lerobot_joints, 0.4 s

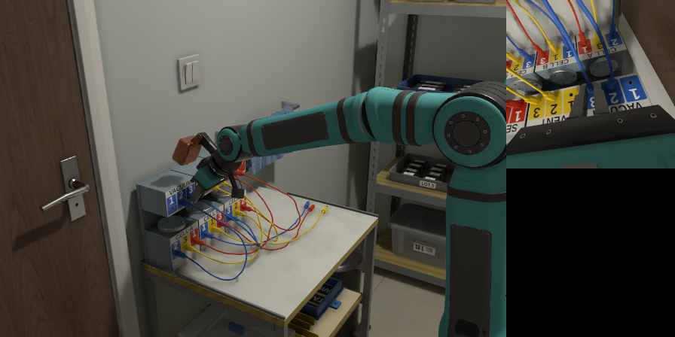R joints -11 1 110 9 31 -13, 769 161 190, 60 20 -77, -32 95 0, 12. Base. Camera -284 763 769, 74 -55 -39, -61 -79 -2
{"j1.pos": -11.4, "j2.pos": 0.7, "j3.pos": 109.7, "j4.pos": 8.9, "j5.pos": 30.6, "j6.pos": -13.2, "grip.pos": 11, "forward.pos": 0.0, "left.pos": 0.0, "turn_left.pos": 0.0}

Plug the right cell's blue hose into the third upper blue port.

{"j1.pos": -11.5, "j2.pos": 0.1, "j3.pos": 109.1, "j4.pos": 7.8, "j5.pos": 31.9, "j6.pos": -11.9, "grip.pos": 25, "forward.pos": -0.6, "left.pos": -0.1, "turn_left.pos": 0.0}
